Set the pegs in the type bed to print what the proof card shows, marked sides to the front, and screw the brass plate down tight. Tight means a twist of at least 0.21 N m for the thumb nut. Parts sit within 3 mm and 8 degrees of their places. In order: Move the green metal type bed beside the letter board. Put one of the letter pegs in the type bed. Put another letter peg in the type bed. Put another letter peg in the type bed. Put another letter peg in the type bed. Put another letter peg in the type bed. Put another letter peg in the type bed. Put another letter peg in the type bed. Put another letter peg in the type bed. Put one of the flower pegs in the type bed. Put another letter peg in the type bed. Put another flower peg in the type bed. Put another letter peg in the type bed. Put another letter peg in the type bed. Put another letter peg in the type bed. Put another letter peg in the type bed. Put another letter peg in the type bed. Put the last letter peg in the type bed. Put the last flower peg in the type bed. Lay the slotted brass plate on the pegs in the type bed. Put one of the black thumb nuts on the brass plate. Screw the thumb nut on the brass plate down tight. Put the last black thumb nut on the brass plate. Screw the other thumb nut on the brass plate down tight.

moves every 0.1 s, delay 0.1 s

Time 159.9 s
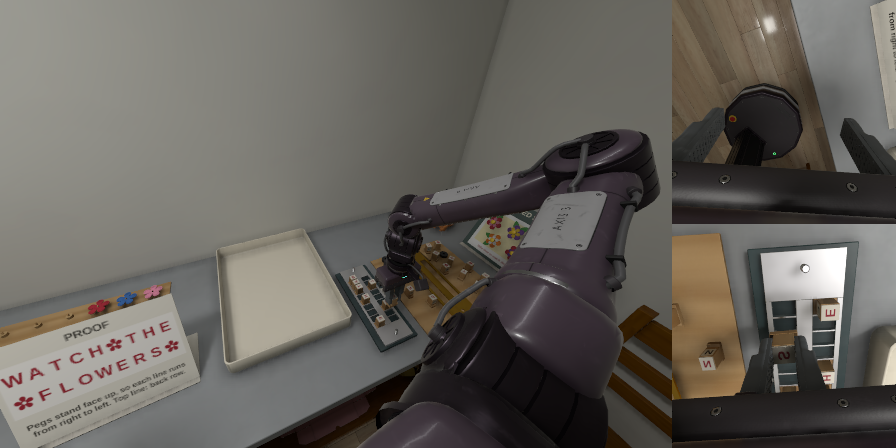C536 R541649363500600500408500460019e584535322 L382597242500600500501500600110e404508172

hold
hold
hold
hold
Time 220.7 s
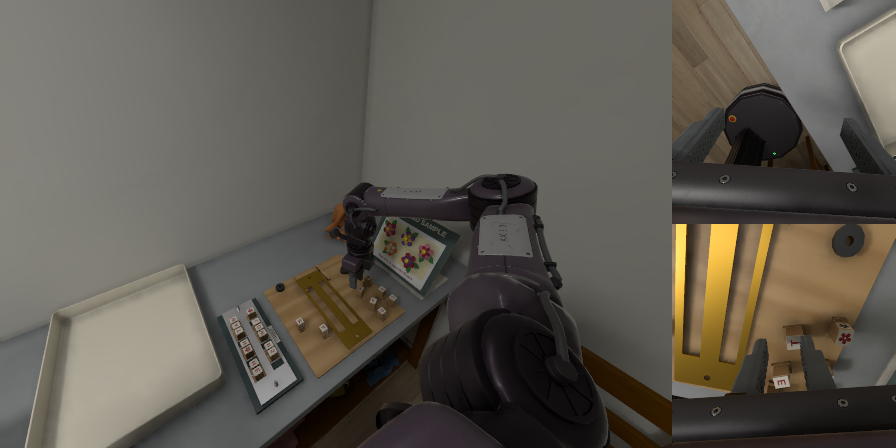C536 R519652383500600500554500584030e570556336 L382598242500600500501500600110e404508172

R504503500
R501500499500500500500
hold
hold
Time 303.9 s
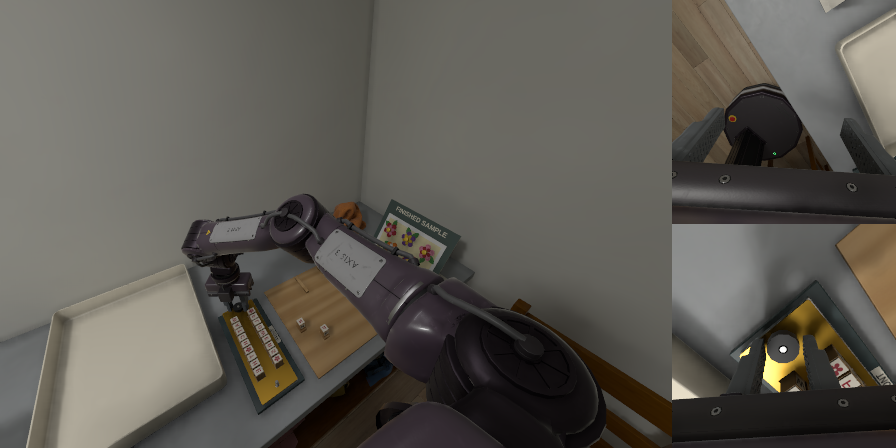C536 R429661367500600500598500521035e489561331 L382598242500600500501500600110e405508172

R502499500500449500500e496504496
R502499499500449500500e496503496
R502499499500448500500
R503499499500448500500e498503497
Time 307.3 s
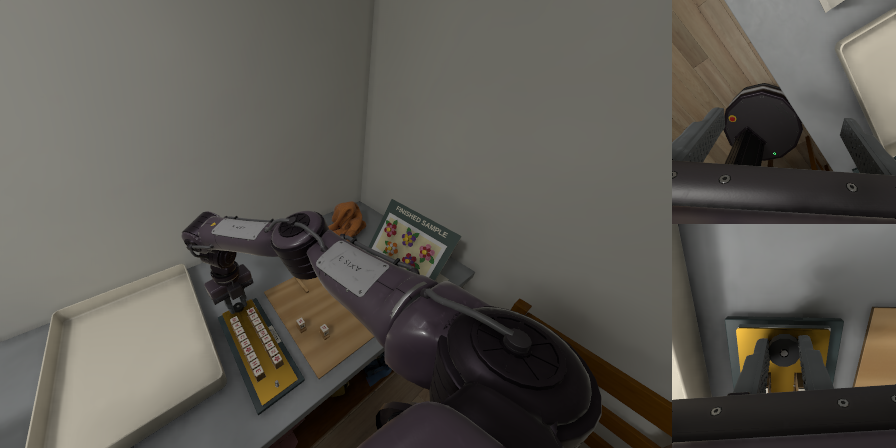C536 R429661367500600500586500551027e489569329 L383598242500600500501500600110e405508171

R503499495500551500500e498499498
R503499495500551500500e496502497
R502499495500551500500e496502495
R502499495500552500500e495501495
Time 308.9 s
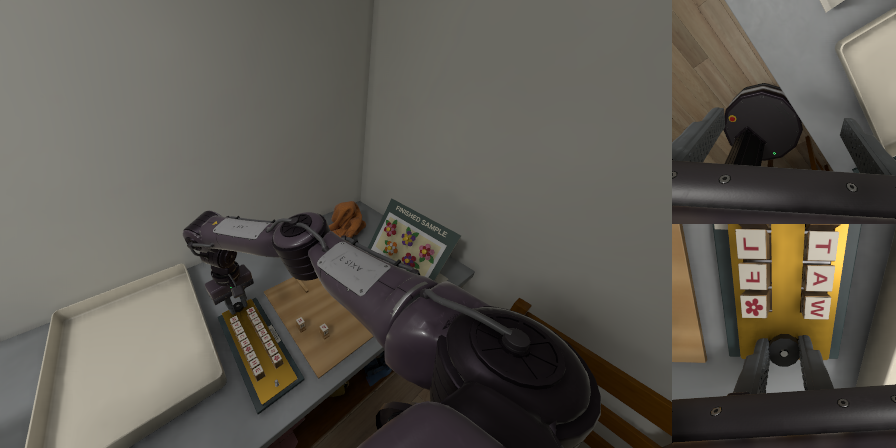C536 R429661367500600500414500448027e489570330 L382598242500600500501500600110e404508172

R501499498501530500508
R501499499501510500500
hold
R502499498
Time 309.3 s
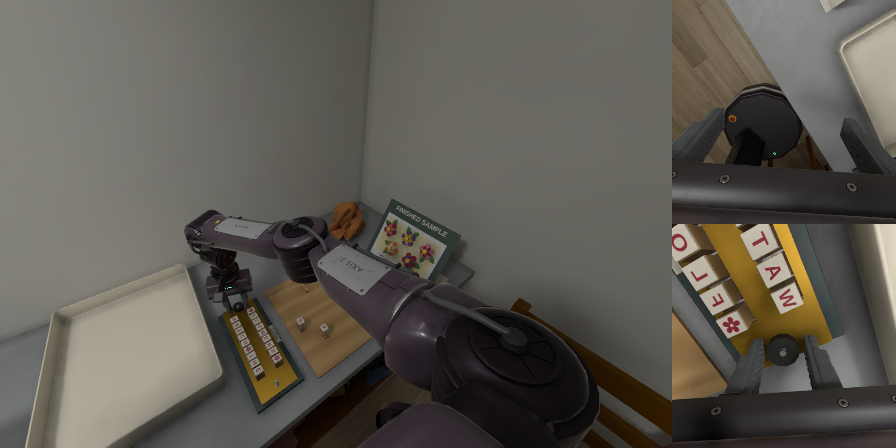C536 R429661367500600500404500473036e489571329 L382598242500600500501500600110e405508172

R503499498500500500500
hold
hold
hold
hold
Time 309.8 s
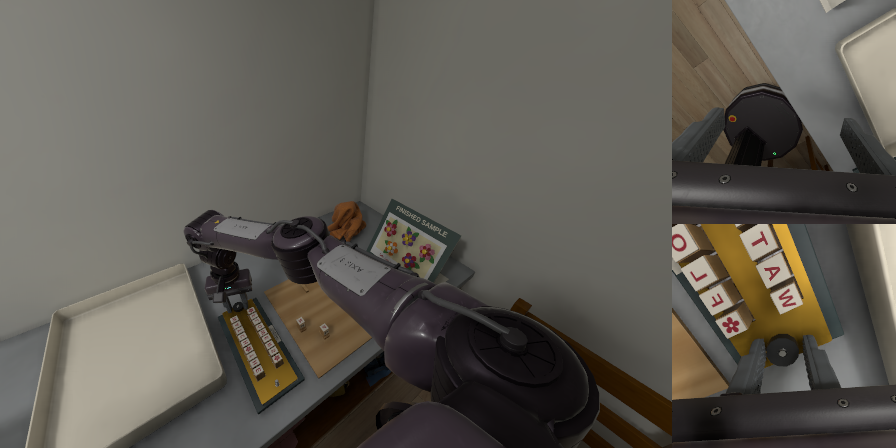C536 R429661367500600500404500473035e489571329 L382598242500600500501500600110e405508172

hold
R502498498500478500500e498494498
R502498498500456500500
R503499499500449500500
R503499499500449500500
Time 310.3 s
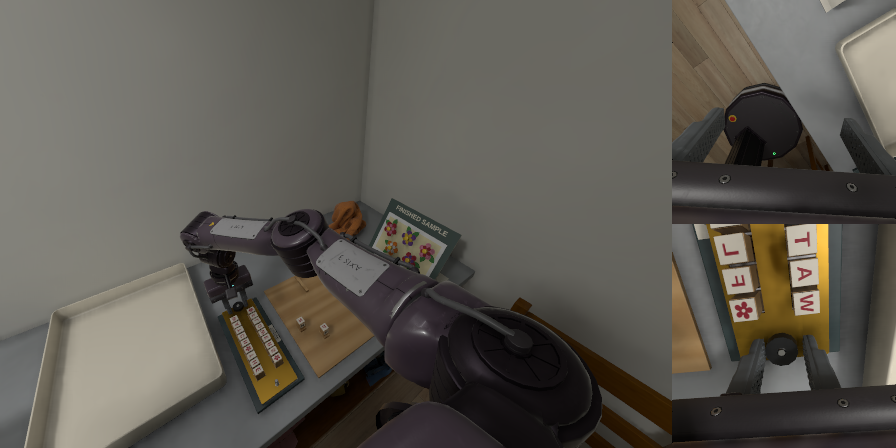C536 R429660367500600500430500429035e489567330 L382597242500600500501500600110e405508172

R503499499500449500500
R502499498500448500500
R502499499500448500500
R502498499500449500500
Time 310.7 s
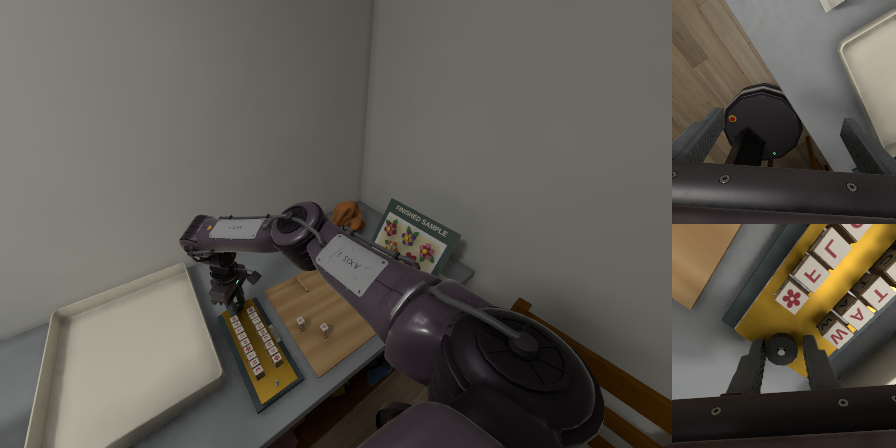C536 R429660367500600500501500400035e489564331 L382597242500600500501500600110e405508172

R502499498500449500500
R502499499500449500500
R502499499500449500500e494499497
R502499499500448500500e495503497
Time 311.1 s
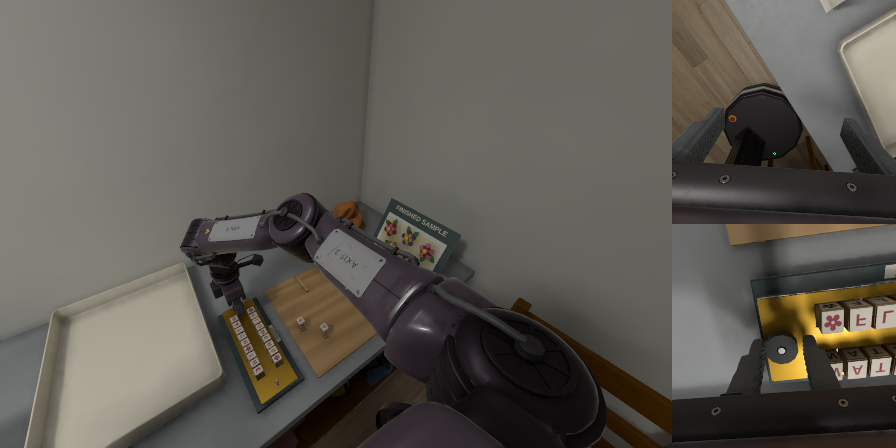C536 R429660367500600500571500430035e489561331 L382598242500600500501500600110e405508172

R502500499500448500500e497505496
R502499499500449500500
R502499499500449500500e496503497
R502499499500448500500
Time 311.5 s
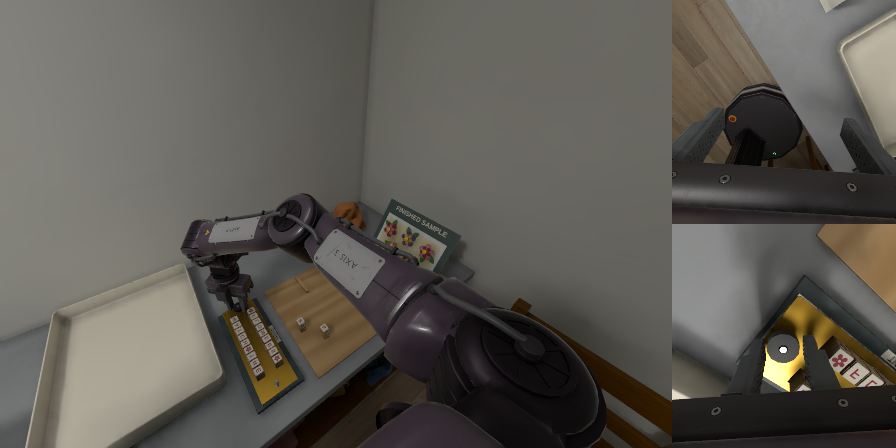C536 R429661367500600500600500491035e489561331 L382598242500600500501500600110e405508172

R503499499500448500500e498504498
R501498499500449500500
R502500499500449500500e496505497
R501499499500448500500
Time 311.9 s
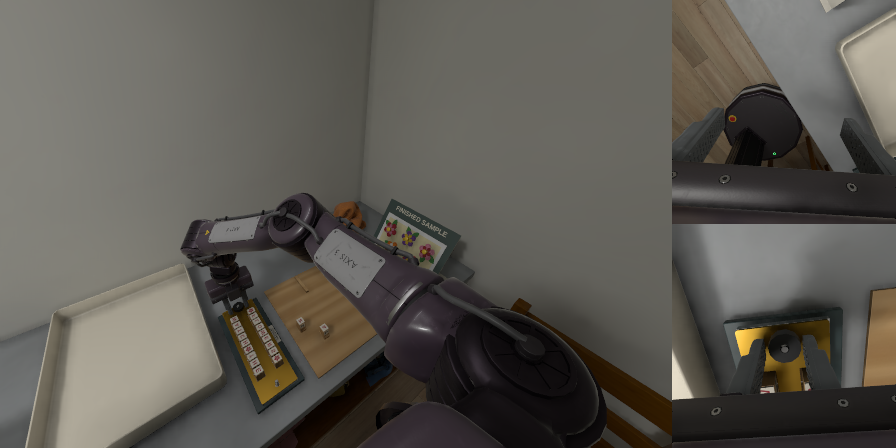C536 R429661367500600500570500571035e489561331 L382598242500600500501500600110e405508172

R503499499500448500500e498504498
R502498499500448500500
R503500500499449500500e496505496
R501499499500449500500e496505497
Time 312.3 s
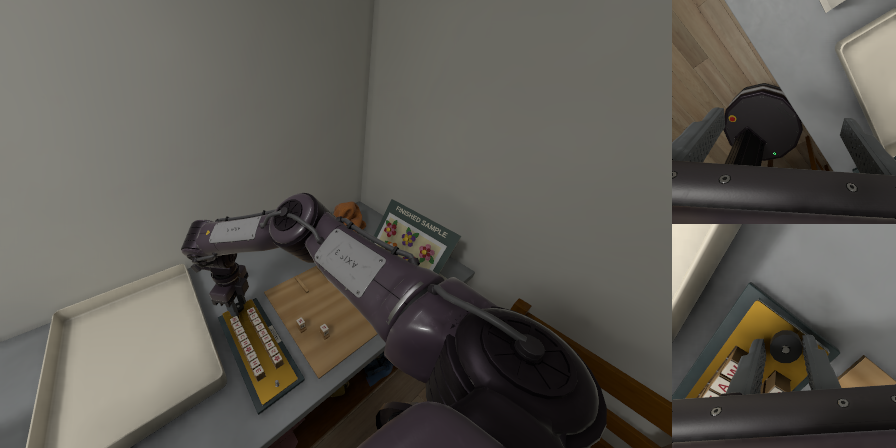C536 R429661367500600500499500600035e489561331 L382598242500600500501500600110e405508172

R502499499500449500500e497504497
R501498499500448500500e496502496
R502499499500448500500
R502499499500452500500
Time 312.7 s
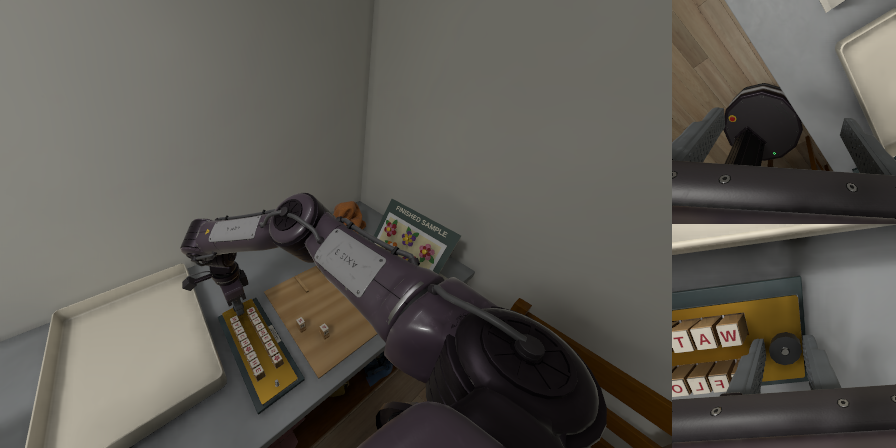C536 R429660367500600500429500570035e489560331 L382598242500600500501500600110e405508172

R502499499500470500500
hold
hold
R502499499500500500465
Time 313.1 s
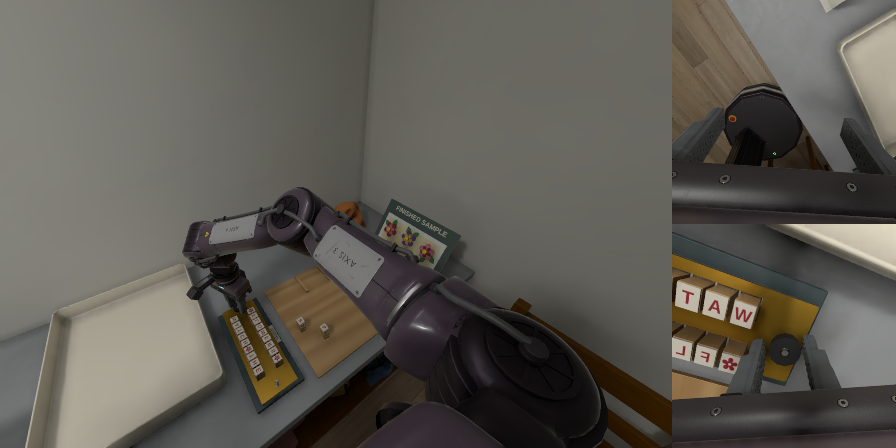C536 R429660367500600500413500549035e489558331 L382598242500600500501500600110e405508172

hold
hold
hold
hold
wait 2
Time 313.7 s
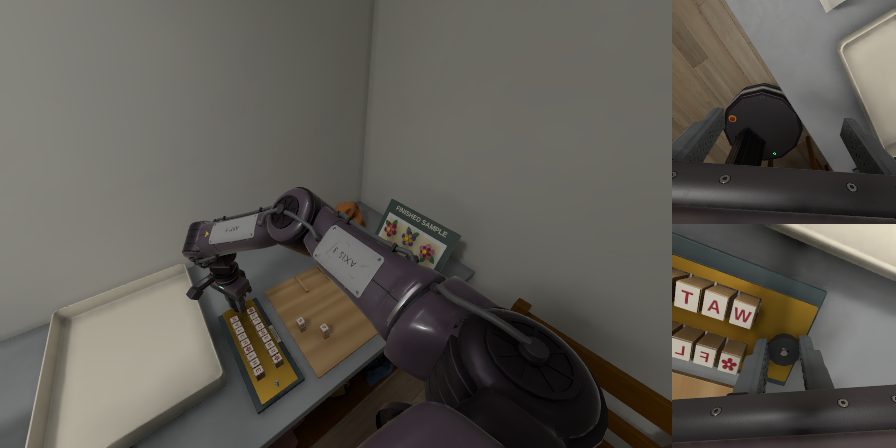C536 R429660367500600500413500549027e489558331 L382598242500600500501500600110e405508172

hold
R503499499500522500500
R502499499500544500500
R503499499500552500500
R503499498500552500500
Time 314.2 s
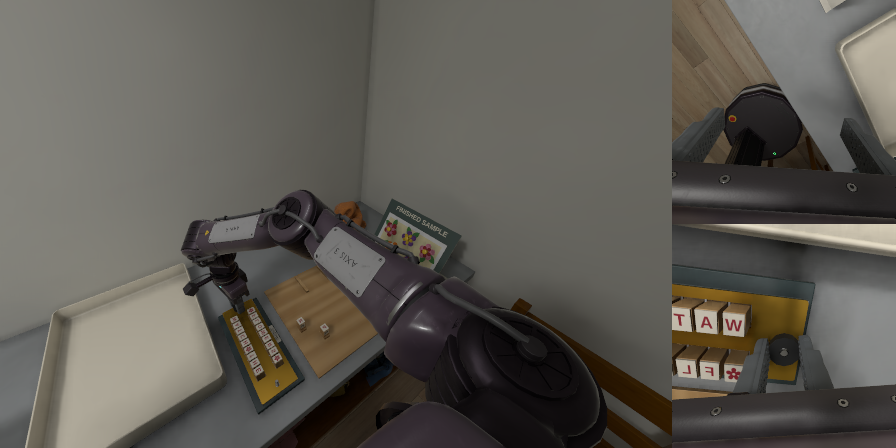C536 R429660367500600500440500580027e489561331 L383598242500600500501500600110e405508171

R503499498500552501500
R503499498500552501500
R504499497500552500500
R504499497500551500500
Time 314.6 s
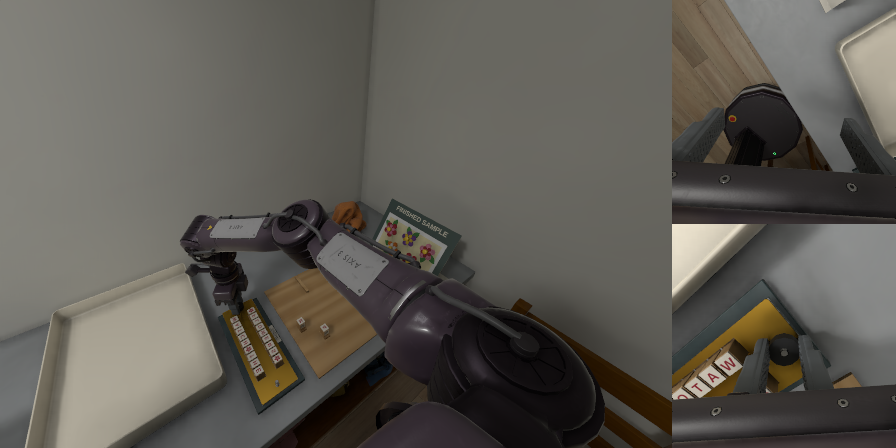C536 R429660367500600501515499599027e490566331 L383598242500600500501500600110e405508171

R503499496499551500500
R503499496499552500500
R503500496499552500500
R503500495500552500500e496502495
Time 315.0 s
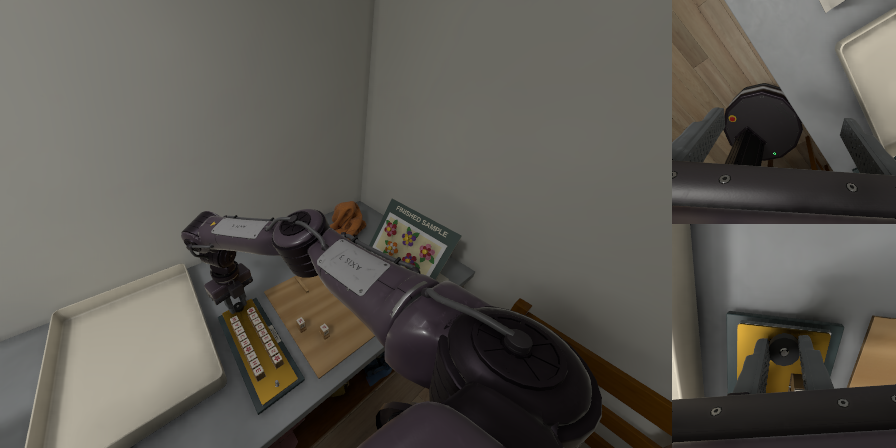C536 R429660368500600501574499567027e489568330 L383598242500600500501500600110e405508171

R503500495500552501500e498500500
R503500495499551501500e497503498
R502500495499551501500e495503496
R502500495499551501500e494502497
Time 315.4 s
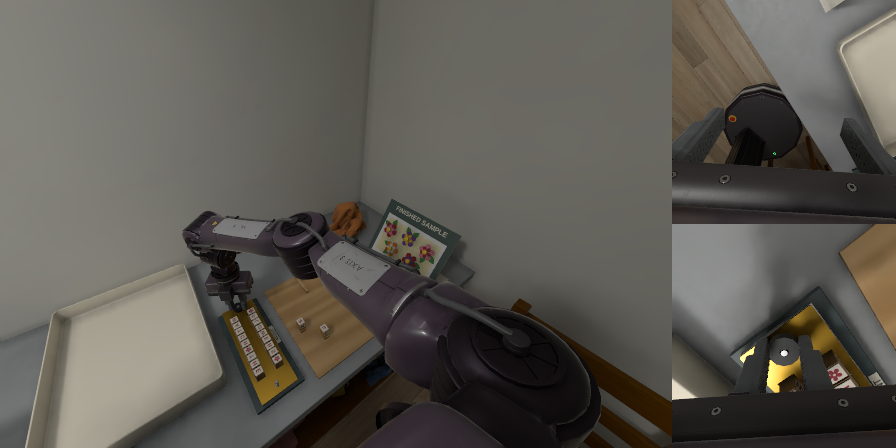C536 R429661368500600501600500495027e489569330 L383598242500600500501500600110e405508171

R501500495500552501500e496501497
R501500495500552501500e496502498
R501500495500551501500e496504497 L501499499
R500500496500551501500e496502496
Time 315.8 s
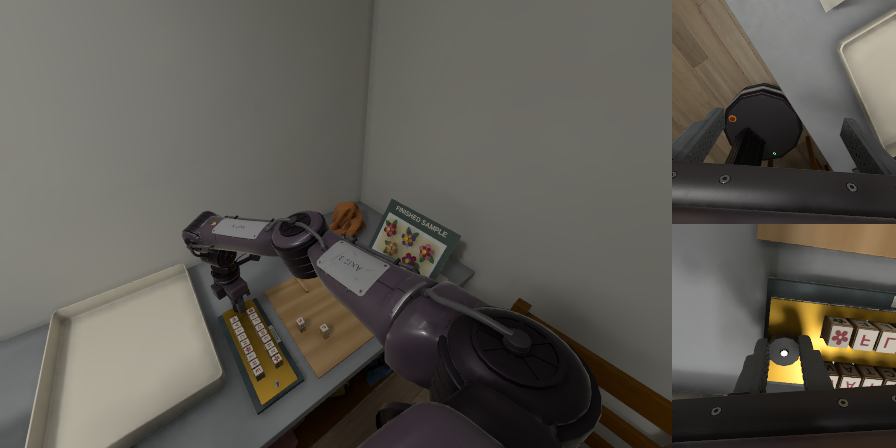C536 R429661367501600500560500420027e489569330 L382598242500600500501500600110e405508171

R500500496500552501500e496501496
R500500496500552501500e496503496
R500500497500551501500e496503497
R500500497501551501500
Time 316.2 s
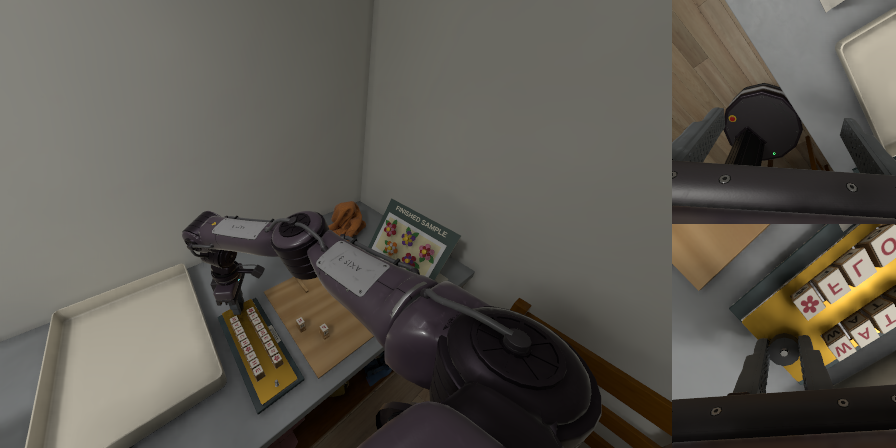C536 R429661367501600500485500401027e489569330 L382598242500600500501500600110e404508172

R500500497501552501500e496504497
R500500498500552501500e494502496
R500500498500551501500
R500500498500548500510
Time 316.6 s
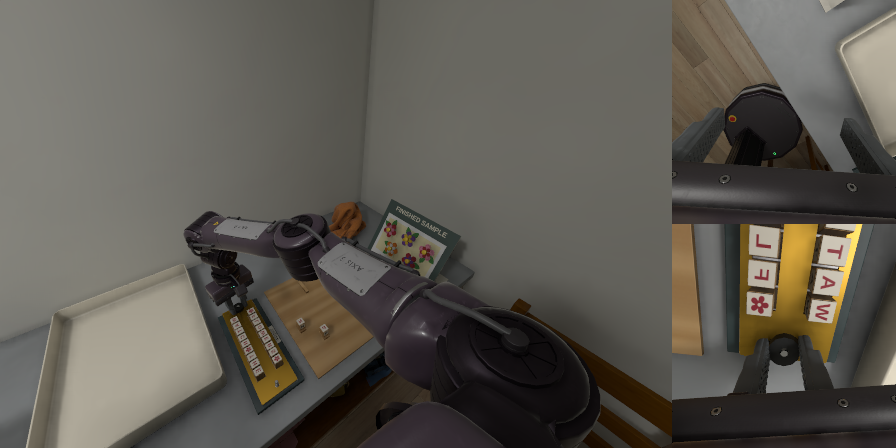C536 R429661367500600500426500433027e489570330 L382598242500600500501500600110e404508172

R500500498500530500508
R501500499501510501500
hold
hold
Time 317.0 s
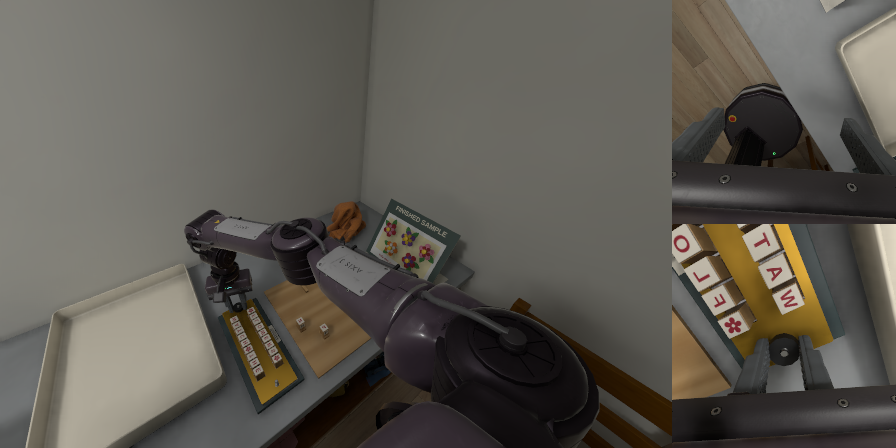C536 R429661367500600500404500473037e489571330 L382598242500600500501500600110e405508172

R502498498
R502498498500500500500
hold
hold
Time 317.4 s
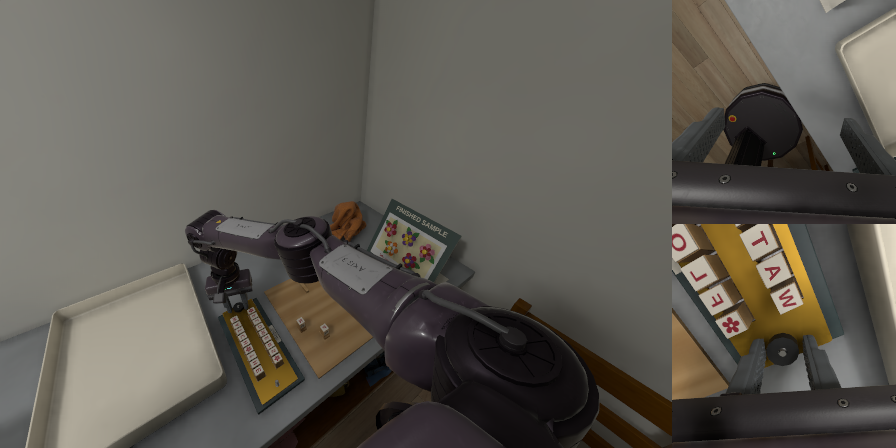C536 R429661367500600500404500473035e489571329 L382598242500600500501500600110e405508172

hold
R503499498500478500500e497494499
R503499498500456500500
R503498499500449500500
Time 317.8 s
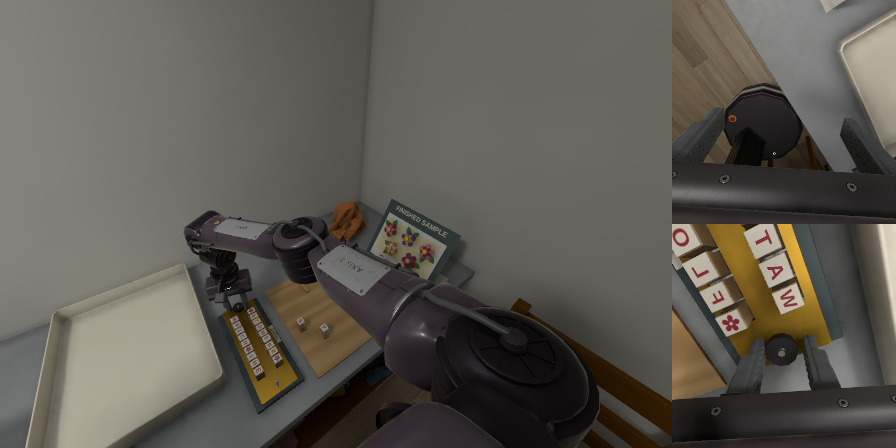C536 R429661367500600500412500452035e489569330 L382598242500600500501500600110e405508172

R502499499500449500500e496492498
R502499498500449500500
R503499498500448500500
R502499499500448500500
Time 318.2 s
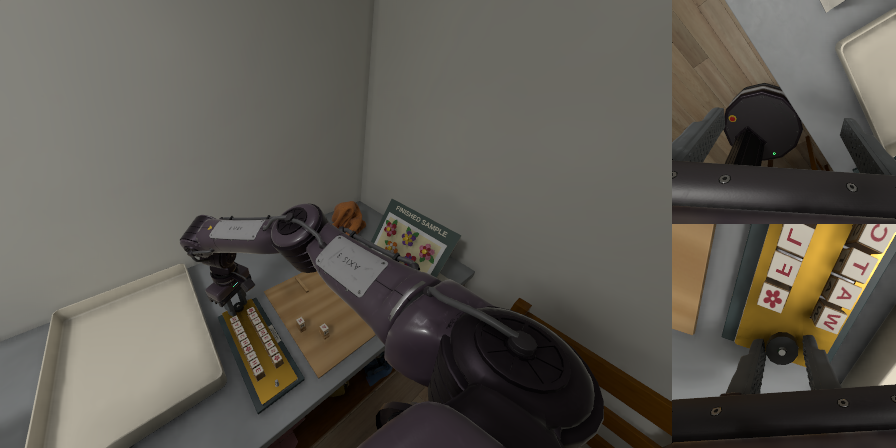C536 R429661367500600500472500404035e490564331 L383598242500600500501500600110e405508172

R502499499500449500500
R502499499500449500500
R502499499500449500500e495500497
R501499499500449500500e494504496
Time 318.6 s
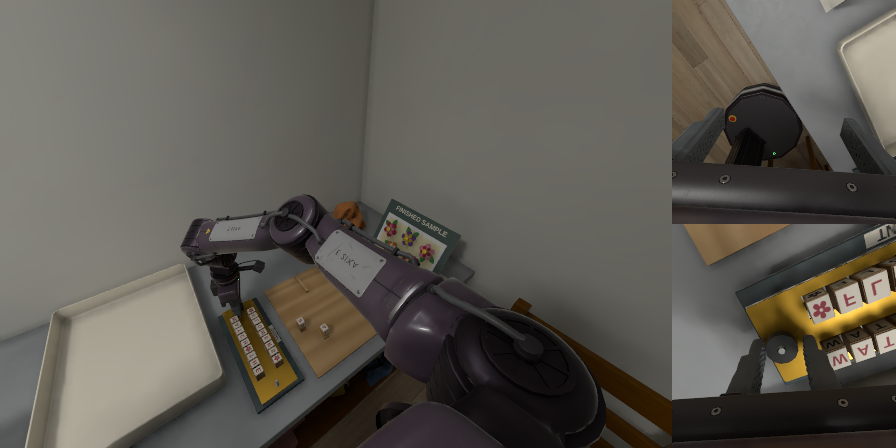C536 R429661367500600500548500412035e489561331 L382598242500600500501500600110e405508172

R502500499500448500500e496504496
R502499499500448500500e497504496
R502499499500449500500
R503499499500449500500e497502497
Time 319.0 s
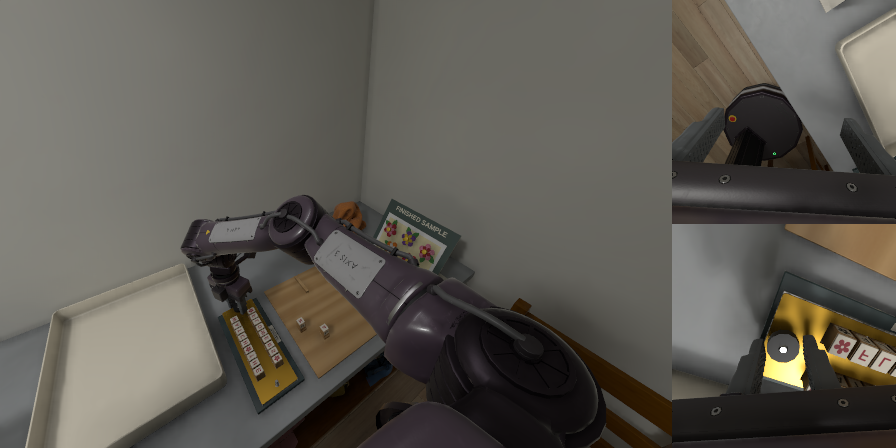C536 R429661367500600500596500472035e489561331 L382598242500600500501500600110e405508172

R502499499500448500500e497504496
R502500499500448500500e497504496
R501499499500448500500e496504496
R502498499500449500500e497504497
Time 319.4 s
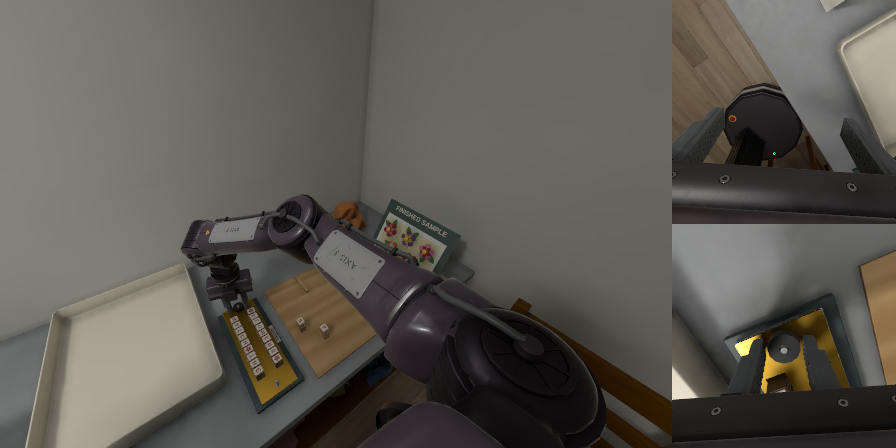C536 R429661367500600500588500548035e489561331 L382598242500600500501500600110e405508172

R502499499500449500500
R503500499500448500500e497503497
R502499498500448500500
R503499499500449500500e498504498
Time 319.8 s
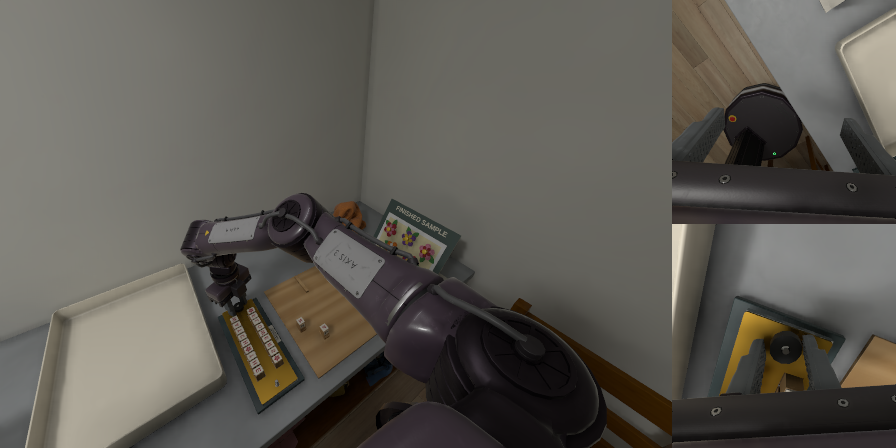C536 R429661367500600500528500596035e489561331 L382598242500600500501500600110e405508172

R501498499500449500500
R503500499500449500500e496505497
R501499499500448500500e496506496 Le499500504
R503500499500448500500
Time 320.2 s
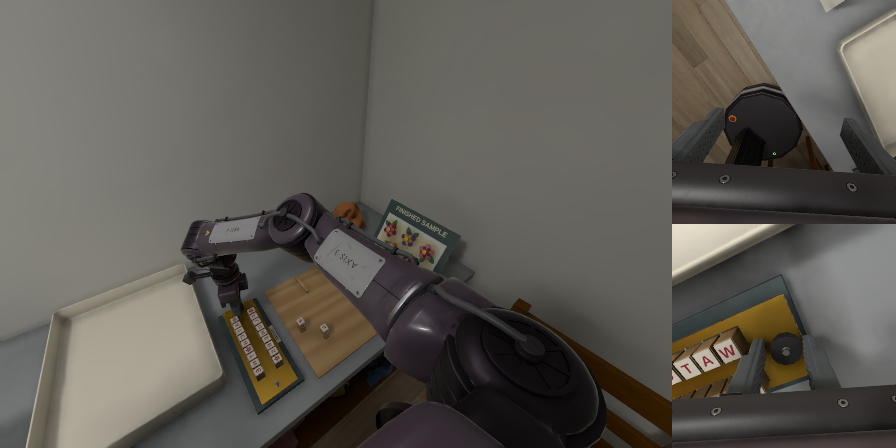C536 R429662367500600500453500588035e489563331 L382599242500600500501500600110e404509172

R502499498500452500500
R502497500500471500500
R502499499500490500500
hold
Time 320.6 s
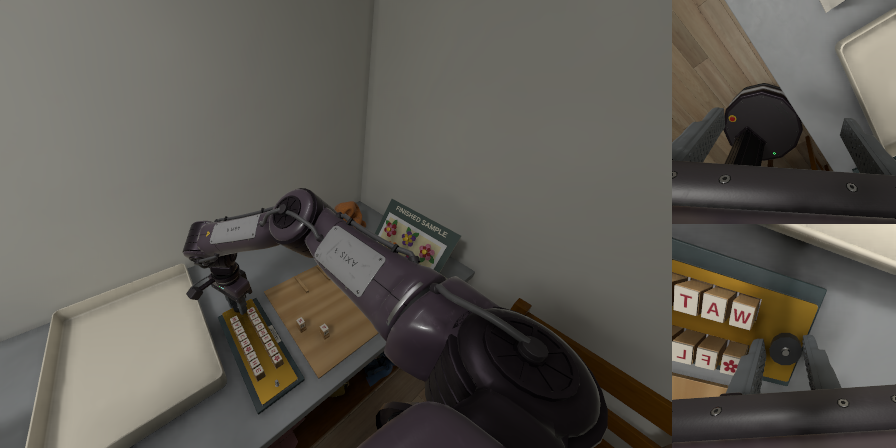C536 R429661367500600500413500549035e489559331 L382598242500600500501500600110e405508172

R502500499500500500494
hold
hold
hold
hold
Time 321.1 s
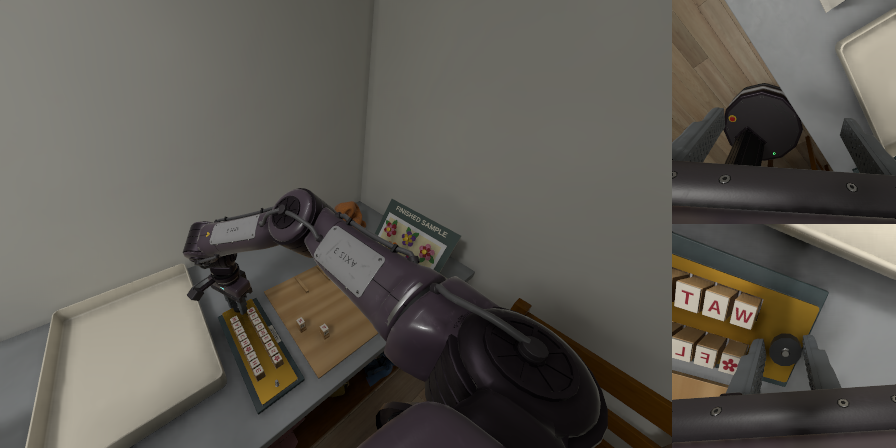C536 R429661367500600500413499549029e489559331 L382598242500600500501500600110e405508172

R502499499500500500494
hold
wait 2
R502499499500500500494
hold
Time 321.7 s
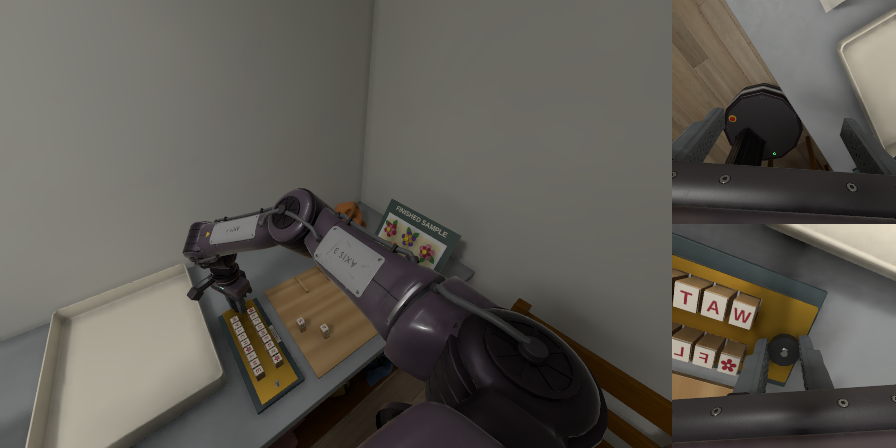C536 R429661367500600500413499549027e489559331 L383598242500600500501500600110e405508172

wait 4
R502499500
hold
hold
R502499500500522500500
R501499500500544500500
R502499500500551500500
